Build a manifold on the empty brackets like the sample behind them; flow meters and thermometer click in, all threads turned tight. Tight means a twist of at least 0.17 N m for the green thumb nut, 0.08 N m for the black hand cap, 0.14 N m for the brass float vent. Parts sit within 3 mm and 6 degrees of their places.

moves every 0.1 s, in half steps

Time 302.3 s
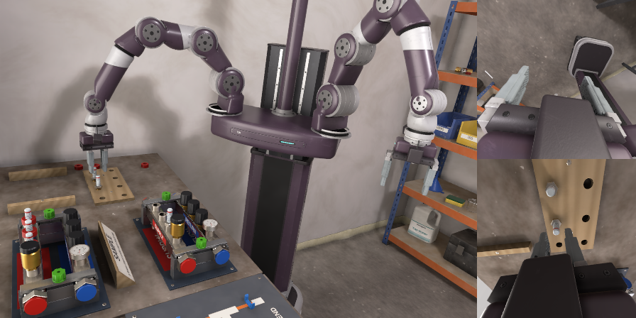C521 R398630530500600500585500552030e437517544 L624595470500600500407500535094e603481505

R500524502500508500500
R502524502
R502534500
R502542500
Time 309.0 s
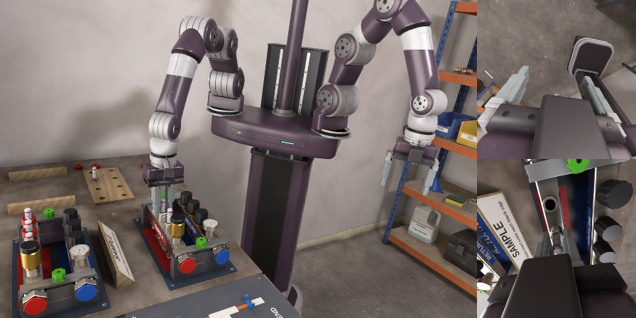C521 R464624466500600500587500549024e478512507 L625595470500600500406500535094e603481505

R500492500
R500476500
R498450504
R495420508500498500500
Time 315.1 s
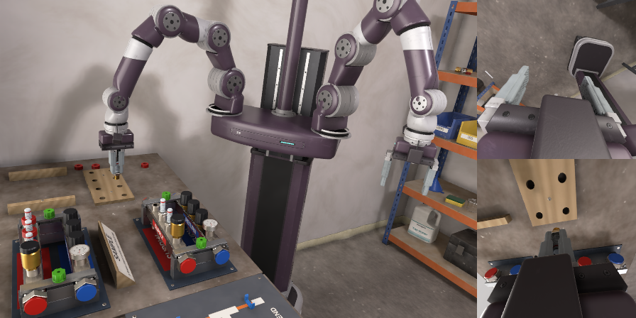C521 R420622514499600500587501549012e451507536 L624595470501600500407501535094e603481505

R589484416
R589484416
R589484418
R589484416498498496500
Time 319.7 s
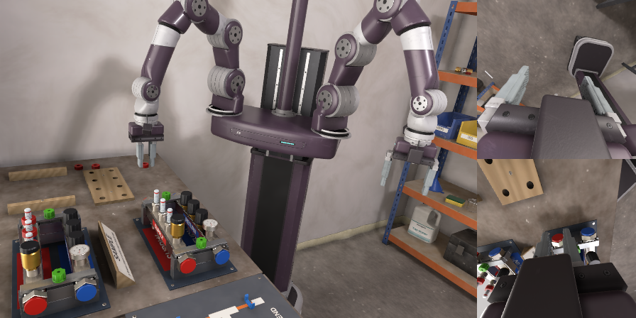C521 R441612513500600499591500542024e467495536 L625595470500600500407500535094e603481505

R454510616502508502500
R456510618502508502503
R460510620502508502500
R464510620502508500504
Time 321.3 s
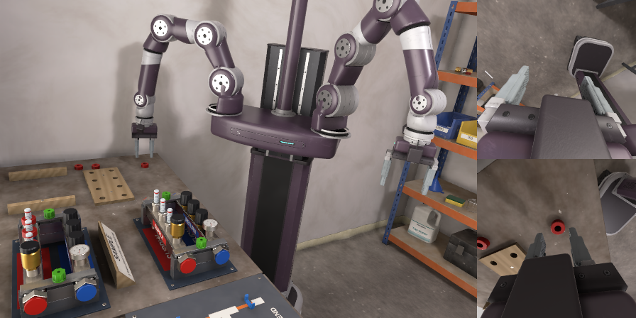C521 R423638590500600499597500525044e443514584 L624594471500600500407500535094e603481505

hold
hold
R502500500
hold
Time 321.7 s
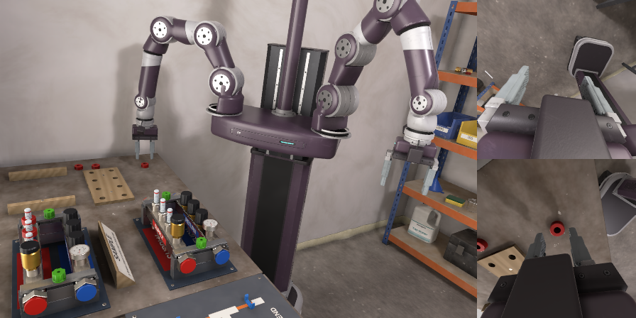C521 R423639590500600499597500525044e442515584 L625595471500600500407500535094e603481505

R500504500
R500510500
R502522500
R504534500
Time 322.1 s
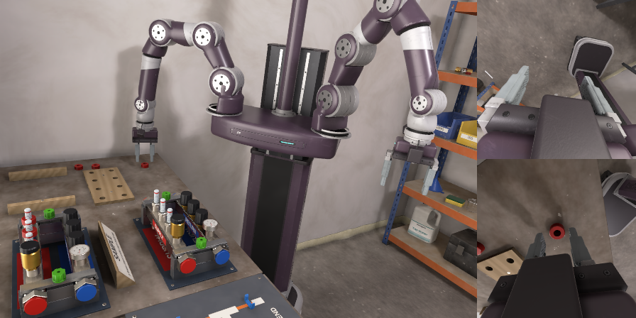C521 R423643590500600499597500525044e441518584 L625595471500600500407500535094e603481505

R504534500
R502526500
R502516500
hold
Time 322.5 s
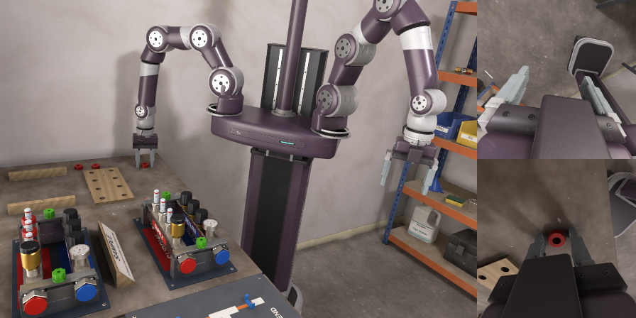C521 R423648590500600499597500525044e439523585 L624594471500600500407501535094e603481505

hold
R502498500502500500481
Re506500497 Le500498500
hold
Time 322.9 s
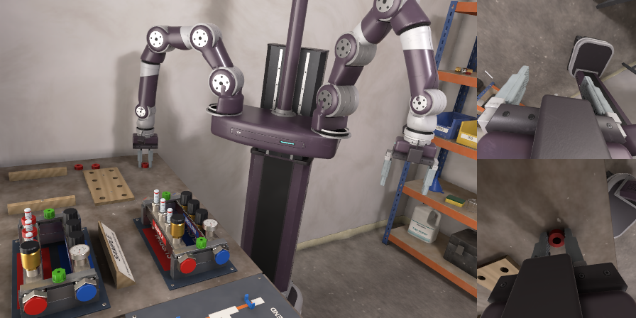C521 R424648590500600500597500525029e439523585 L624595471500600500407500535094e603481505

hold
hold
R500498500500500500495
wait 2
R502484496
R509470487500496502500
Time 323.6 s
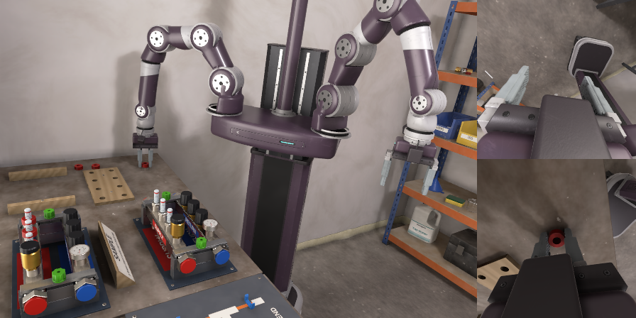C521 R424647590500600500597500525029e440522584 L624595471500600500407501535094e603481505

R532466457500486500500
R554466427500476500500
R568464408500466500500e544462432 Le500498500
R573464399498460498500e563464422 Le500498500
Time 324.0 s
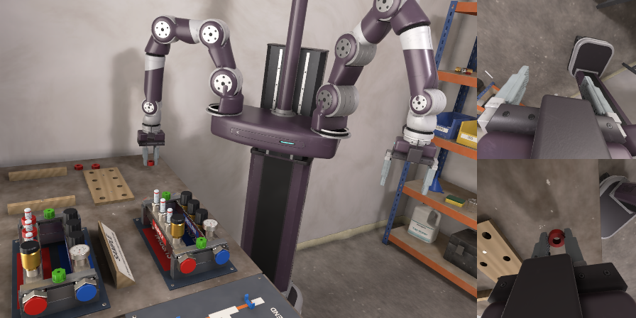C521 R433639576499600501591501542029e447514573 L624594471501600500406501535094e603481505

R573466395500452498500e557464421
R571466393500444498500e553466417
R563466392500438498500 Le498504504
R558466388500434498500e551468417
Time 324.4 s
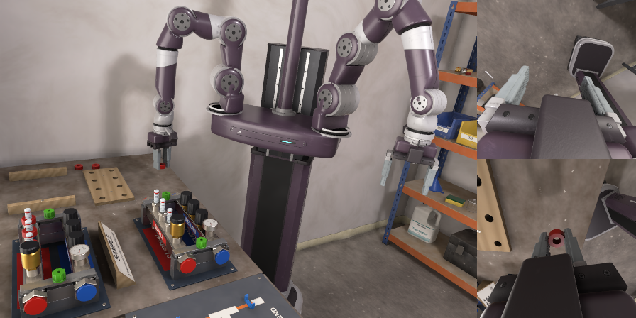C521 R448632553499600500567500574029e460506556 L625595470501600500407501535094e603481504

R552466383500432498500e543468416 Le496502502
R546464380500434498500
R539466376498440498500
R533464377498448498500
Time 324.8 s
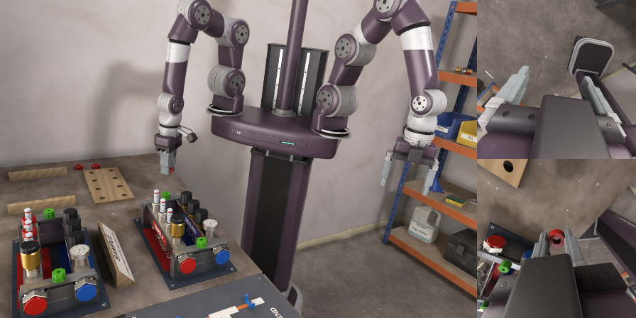C521 R457624527499600501524499597029e471500540 L625595470501600500407501535094e603481505

R529466377498460496500
R527464373498478496500
R525464373498520498500
R523466377498562498500
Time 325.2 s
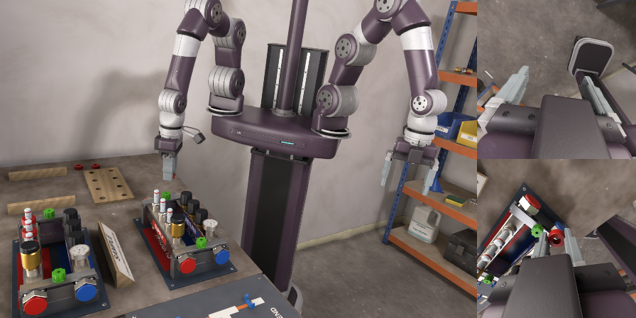C521 R463616500499600501514499599029e479498529 L625595470500600500407501535094e603481505

R523466377498580498500
R523464375496586498500
R523464375496586498500
R523468377498586498500
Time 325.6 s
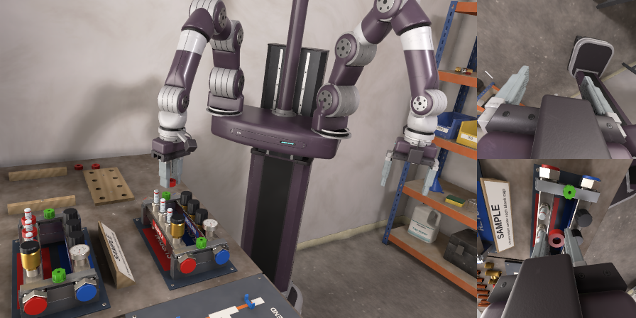C521 R467608473500600501569500572029e482501518 L625595470500600500407501535094e603481505

R522490390498586500500
R518514408498580500500
R509528447498550500500
R502532480
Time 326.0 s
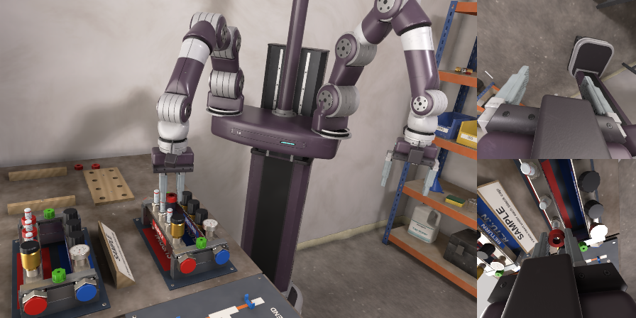C521 R471610454500600501596500527029e484510507 L625595470500600500407500536094e603481505

R500520496
hold
hold
R498500502
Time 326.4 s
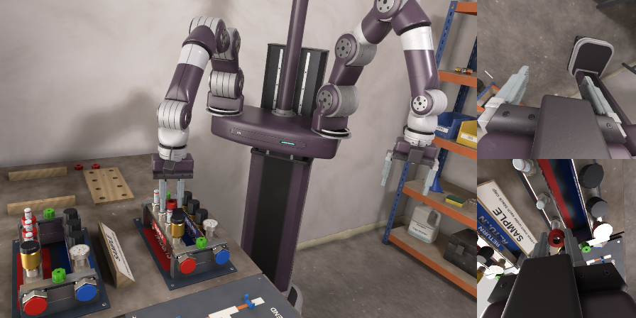C521 R471613453499600500597500526029e484512505 L625595470500600500406500535094e603481505

R498500502
hold
R498498504
R496498504
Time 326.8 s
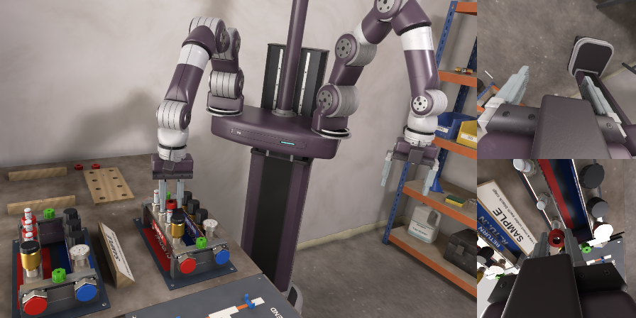C521 R471613454499600500597500526029e484512505 L625595470500600500407500535094e603481505

hold
hold
hold
R500506502
R500514504
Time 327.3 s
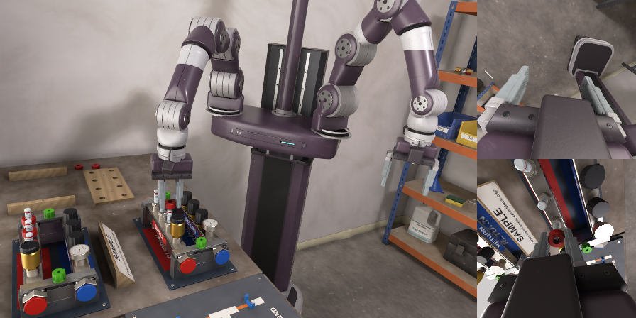C521 R471613454500600500597500526029e484513505 L625595470500600500407500535094e603481505

R498520504
R498526502
R498534502498502500500
R500536502
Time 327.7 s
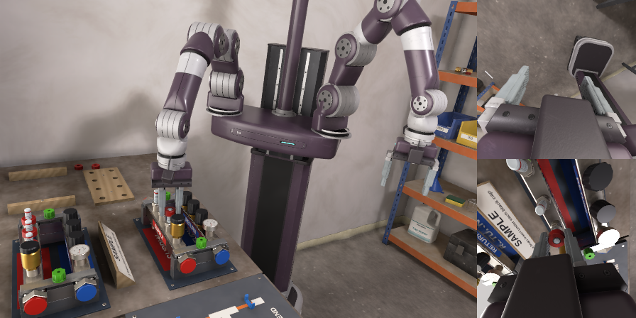C521 R470620454500600500597500525029e483516504 L625595470500600500407500535094e603481505

R500528502
R500518502
R498508502
hold
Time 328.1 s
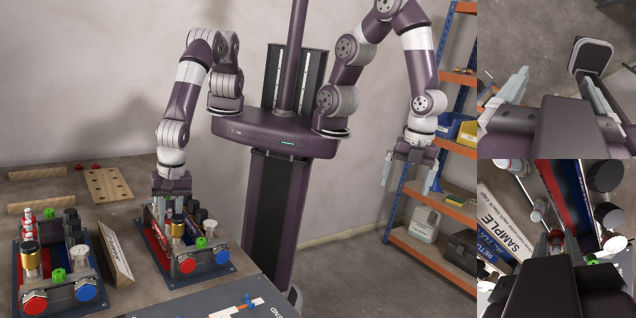C521 R470624454499600500597501525029e483519502 L625595470500600500407500535094e603481505

hold
hold
R500500502500500500511
hold
hold
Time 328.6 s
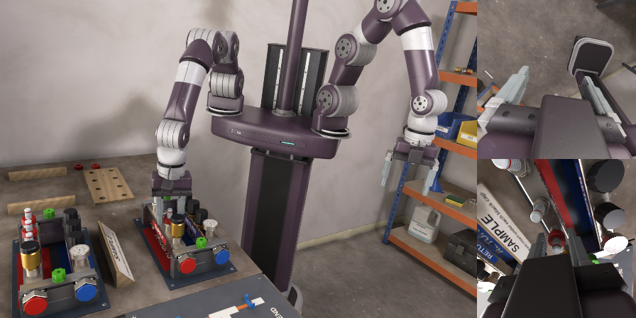C521 R471625454499600500597501525040e483519502 L625595470500600500407500535094e603481505

R498498502
R498490504
R498474502
R496446504
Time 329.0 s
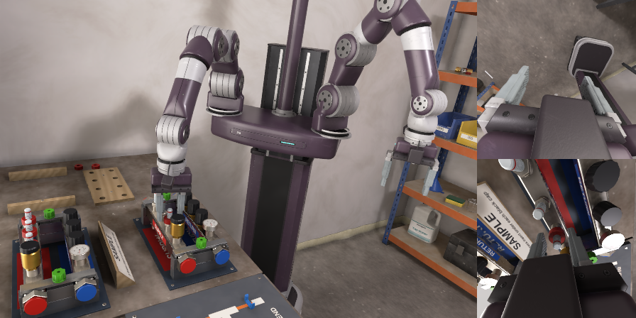C521 R470621454499600500597501525040e483518503 L625595470500600500407500535094e603481505

R493416511500498500500
R477420534
R450454569502496500500
R430490593502494500500
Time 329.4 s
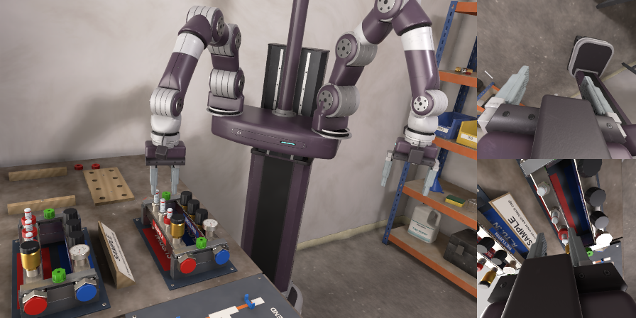C521 R463608464499600500596501528040e481506512 L625595470500600500407500535094e603481505

R422512599500494500500
R421522603500494500500
R421526605502494500500
R423526605502494500503
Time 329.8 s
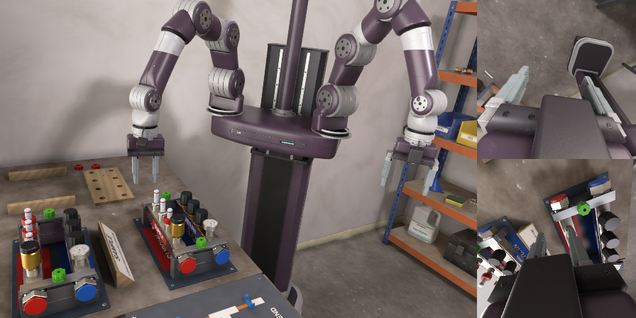C521 R446613486500600499595500532042e472502522 L625595470500600500407500535094e603481505

R423524603502494502500
R421524605502494502500
R423526605502494502500
R425526605502494502500
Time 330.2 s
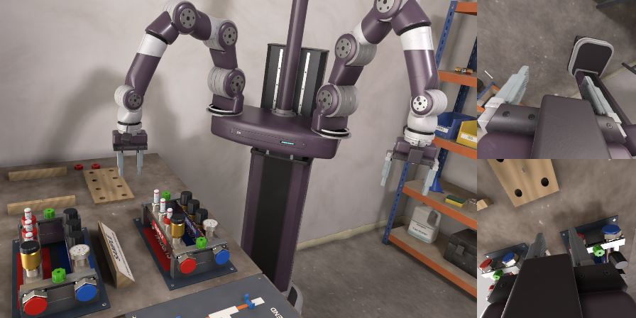C521 R430618508500600500593500536043e461503532 L625595470500600500407500535094e603481505

R423526605500494502500
R423526603500494502500
R423526603502494502500
R423526605502494502500
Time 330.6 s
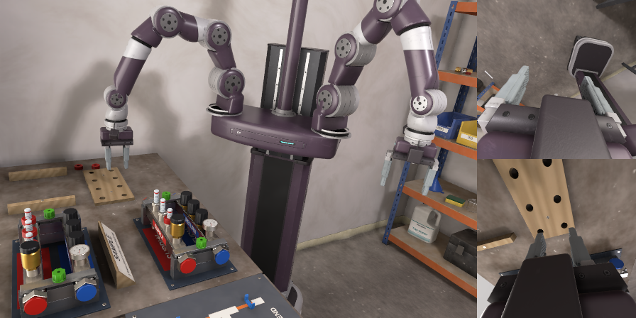C521 R414624530501600499591500540043e449508543 L625595470500600500407500535094e603481505

R423526605502494502500
R423526603502494502500
R423526605502492502500
R425526603502494502500
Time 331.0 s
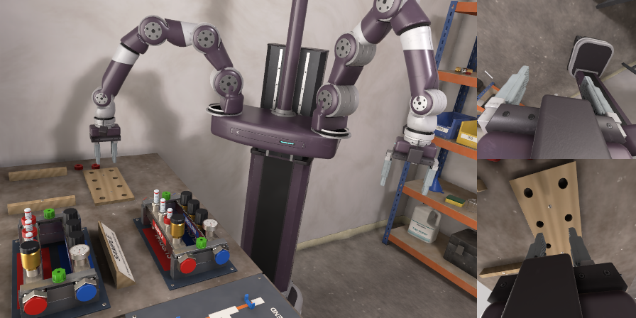C521 R397630552501600499589499545043e438515556 L624595470500600500407500535094e603481505

R425526605502494502500
R427526601502494502500
R432524592500494504500
R446522573500496504503
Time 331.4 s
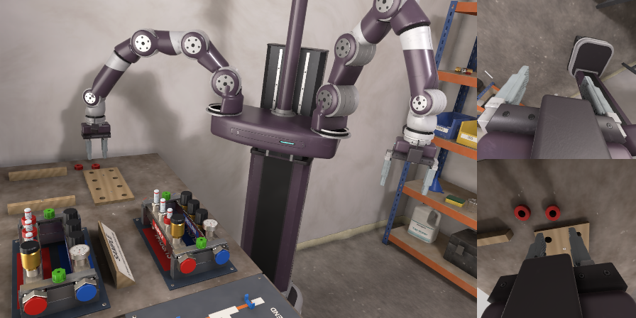C521 R382635573500600499587500549043e429526569 L624594471500600500407500535094e603481505

R470524545502498502500
R488520521502498502500
hold
hold
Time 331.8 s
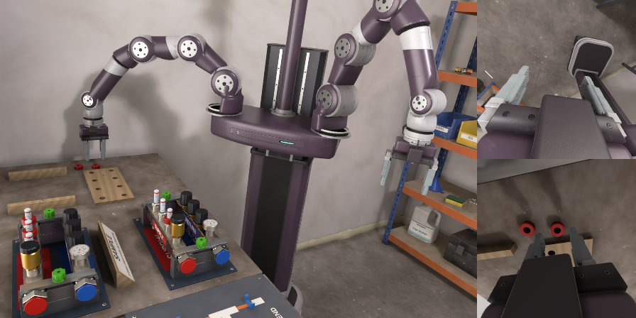C521 R379639577500600500587500549046e427532572 L624594471500600500407501535094e603481505

hold
hold
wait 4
R504498498
hold
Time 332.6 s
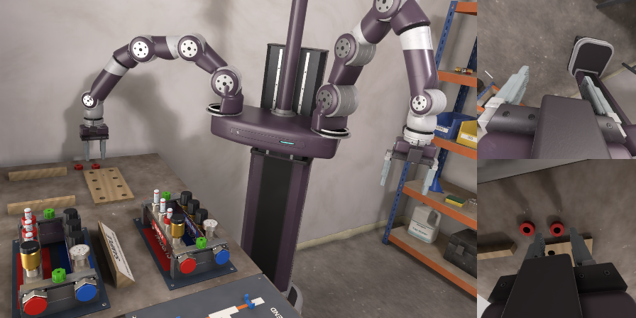C521 R379639576500600500587500550046e427532572 L624595471500600500407501535094e603481505

hold
hold
R502506500
R502516500
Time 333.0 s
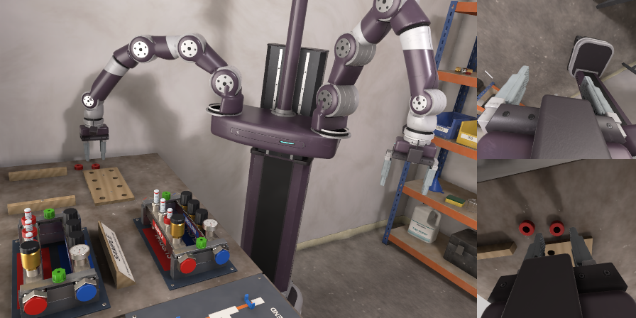C521 R379639576500600500587500549046e427532572 L624595471500600500407501535094e603481505

R500528502
R500534502
R502530502
R502520500500500500500
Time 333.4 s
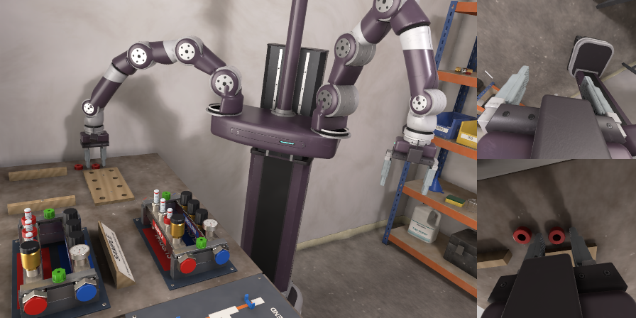C521 R379646576500600500587500549046e426538572 L624594471500600500407501535094e603481505

R502508500
hold
hold
R500498500500500500479
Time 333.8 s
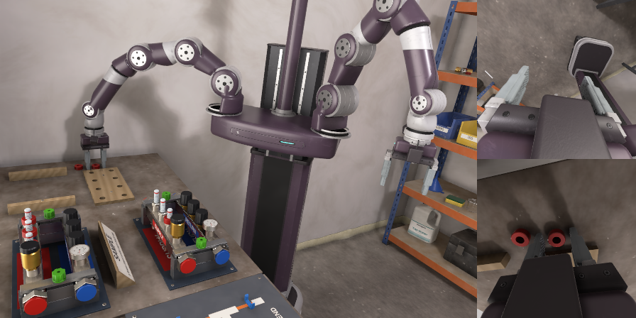C521 R379648576500600500587500549046e425539572 L624595471500600500407501535094e603481505

hold
hold
hold
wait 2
R502482500
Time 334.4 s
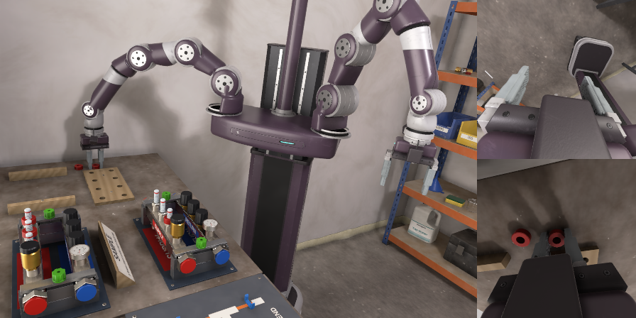C521 R379648576500600500587500549028e425539572 L624595471500600500407501535094e603481505

R506464495
R520444478
R536432457
R554440433
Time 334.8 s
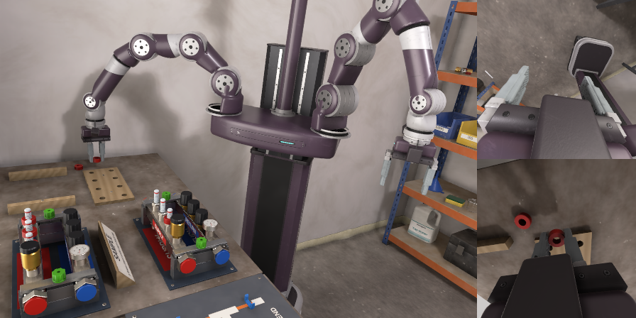C521 R383637572499600500587501550028e429528569 L624594471501600500406501535094e603481505

R571458413
R576470405e545454444 Le500498500
R578472401
R578472403
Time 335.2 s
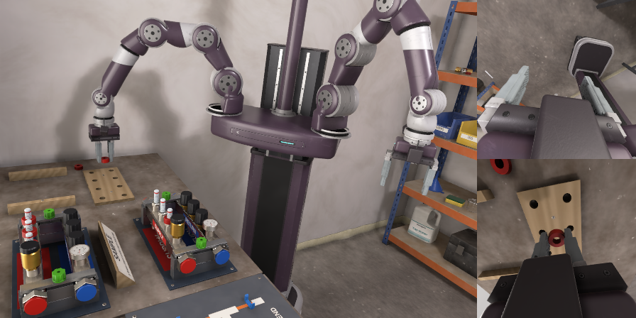C521 R398629552499600501587501549028e439516557 L624595470501600500407501535094e603481505

R580472403
R578472403
R578472403
R578472403
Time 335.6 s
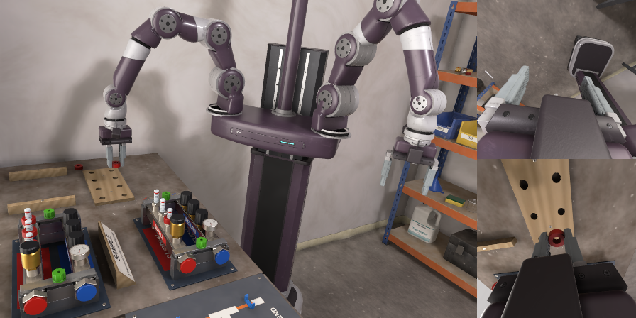C521 R415623530499600501587501549028e449508545 L624595470501600500407501535094e603481505

R578472403
R578472401
R578474403
R578474405
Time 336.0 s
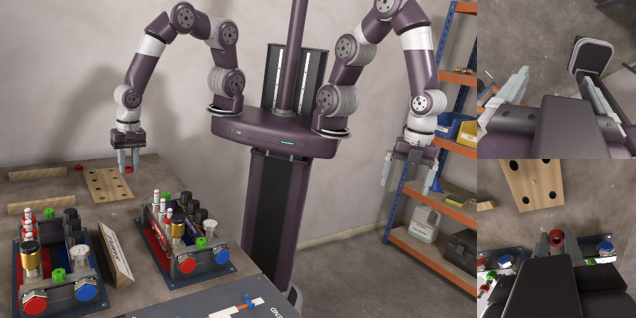C521 R431618509499600501587501550028e461503534 L625595470501600500407501535094e603481505

R578472403
R576472403
R578474405
R578472403
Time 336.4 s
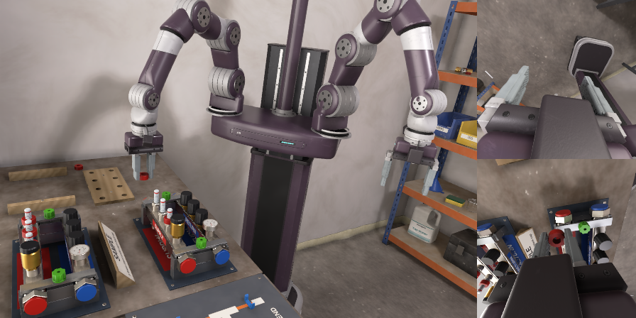C521 R447612487499600501587501549028e472501524 L625595470501600500407501535094e603481505

R576474405
R571484411
R561496422
R538512452
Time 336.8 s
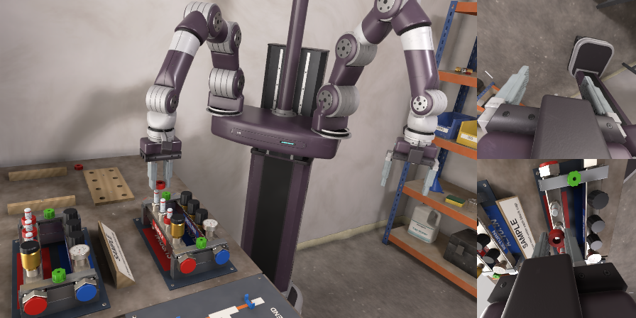C521 R462609468499600501587500549028e480504515 L625595470500600500407500535094e603481505

R515524483
R502518498498500498500
hold
R500500502
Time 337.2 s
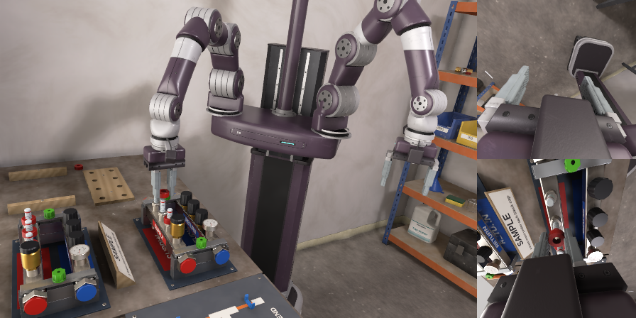C521 R464612466500600500587500549028e480507513 L625595470500600500407500535094e603481505

hold
hold
hold
R498498502
R496498504
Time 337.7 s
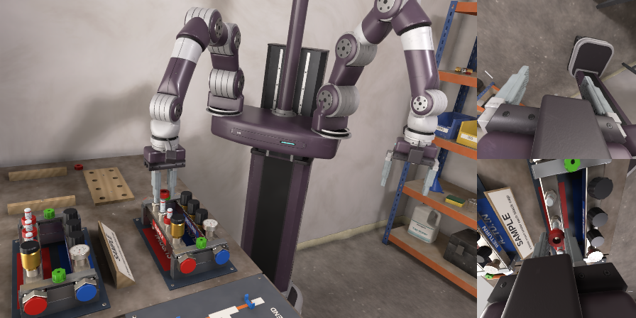C521 R464612465500600500587500549028e480507512 L625595470500600500407500535094e603481505

hold
hold
hold
R500506502
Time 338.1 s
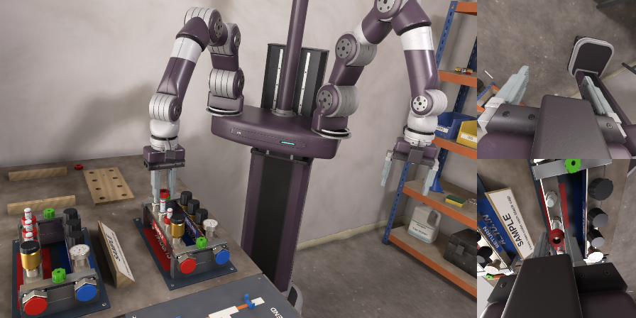C521 R464612466500600500587500549028e480507513 L625595470500600500407500535094e603481505

R498514502
R498522500
R500526500
R500534502
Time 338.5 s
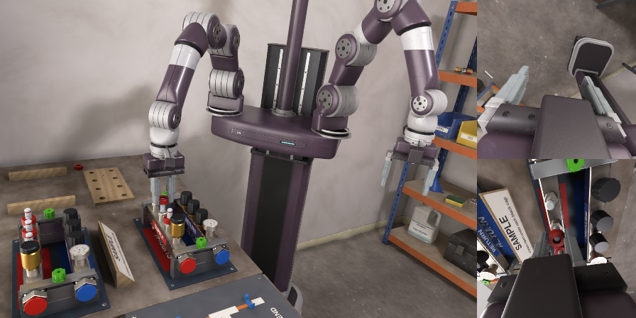C521 R464618465500600500587500549028e479510511 L625595470500600500407500535094e603481505

R500538504
R498530504
R498520502
hold
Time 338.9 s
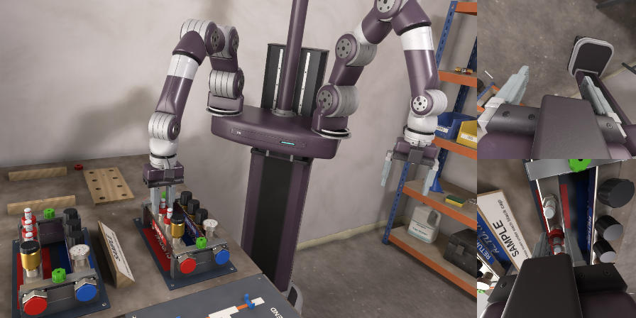C521 R464624466500600500587500549029e479514508 L625595470500600500407500535094e603481505

R500500502
R500500502
hold
R500500502500502500512
hold
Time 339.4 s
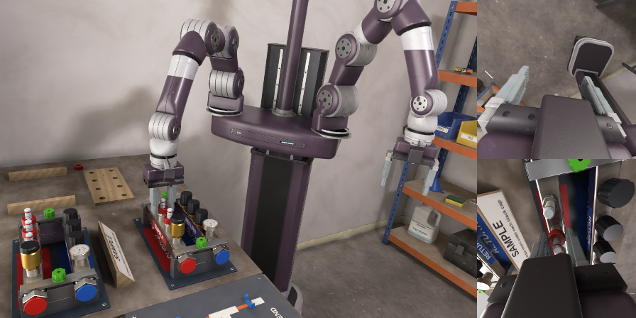C521 R464624466500600500587500549041e479515508 L625595470500600500407500535094e603481505

R500496502
R500482502
R498464502
R496436504
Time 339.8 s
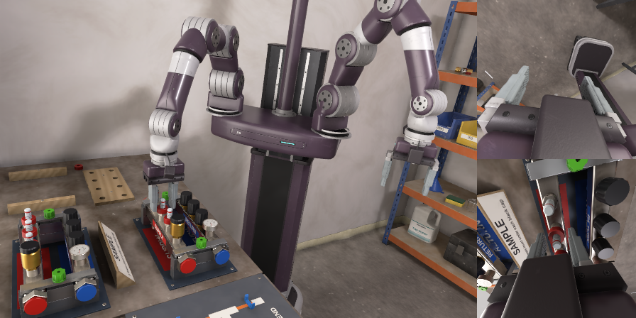C521 R464621466500600500587500549040e479512509 L625595470500600500407500535094e603481505

R487416513
R461434542
R436466570
R419498585
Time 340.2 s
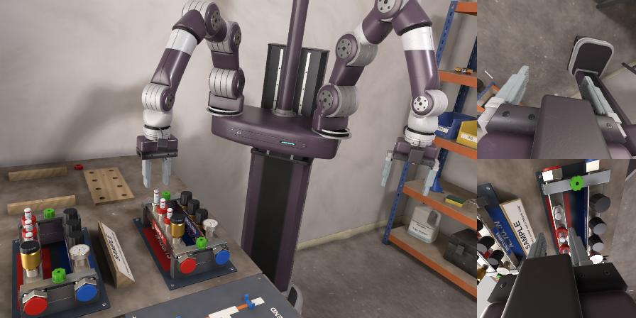C521 R456608474500600499587500549040e477502519 L625595470500600500407500535094e603481505

R414518590
R416526590
R416526592
R416526592
